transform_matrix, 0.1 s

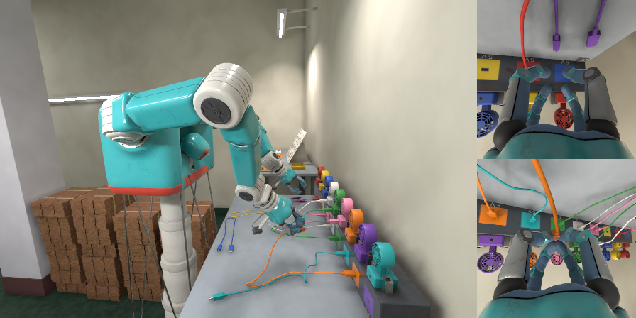R 480 -120 114, 62 36 -70, 8 85 51, 3, tips 0 -13 120, 12 0 121, 0 4 116, -5 0 116. L 499 367 74, 68 19 -71, -67 55 -50, 29, tips 0 22 123, 21 0 123, 0 -21 123, -21 0 123. Base. Camera 466 -827 465, -22 96 -19, 97 22 -5
right matrix: -0.784 0.078 0.616 0.480 0.371 0.854 0.365 -0.120 -0.497 0.515 -0.698 0.114; gripper: 0.003; thumb: 0.000 -0.013 0.120; index: 0.012 0.000 0.121; middle: 0.000 0.004 0.116; ring: -0.005 0.000 0.116
left matrix: -0.296 -0.671 0.680 0.499 -0.813 0.551 0.189 0.367 -0.501 -0.497 -0.708 0.074; gripper: 0.029; thumb: 0.000 0.022 0.123; index: 0.021 0.000 0.123; middle: 0.000 -0.021 0.123; ring: -0.021 0.000 0.123
base: 0.000 0.000 0.000

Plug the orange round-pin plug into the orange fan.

right matrix: -0.671 0.282 0.685 0.523 0.550 0.810 0.205 -0.132 -0.497 0.514 -0.699 0.118; gripper: 0.000; thumb: 0.000 0.017 0.094; index: -0.028 0.000 0.076; middle: 0.000 -0.027 0.081; ring: 0.027 0.000 0.081
left matrix: -0.296 -0.671 0.680 0.499 -0.813 0.551 0.189 0.367 -0.501 -0.497 -0.708 0.073; thumb: 0.000 0.021 0.123
